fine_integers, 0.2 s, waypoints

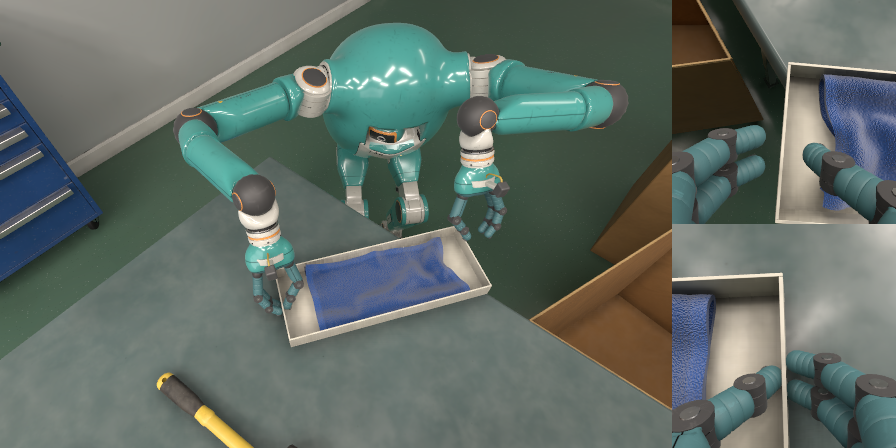R 672 -323 33, 46 10 -88, 20 -98 -1, 1, tips 0 -9 146, 12 10 146, -12 8 148. L 575 83 94, 45 10 -89, 22 -98 1, 25, tips 0 22 145, 12 -21 147, -12 -21 147. Camera 1039 -243 773, -60 5 -80, 9 100 -1
67166,-32324,3315,-29772,-2928,-7480,99,0,-920,14591,1152,954,14640,-1151,823,14750,57492,8272,9373,-29893,-3335,-7321,2547,0,2179,14534,1151,-2082,14668,-1151,-2074,14654

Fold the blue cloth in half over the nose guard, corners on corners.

67181,-32312,3275,-29771,-2924,-7475,25,0,-20,14091,1151,125,14396,-1152,286,14394,57498,8285,9367,-29893,-3336,-7319,2618,0,2228,14523,1152,-2069,14673,-1151,-2153,14679
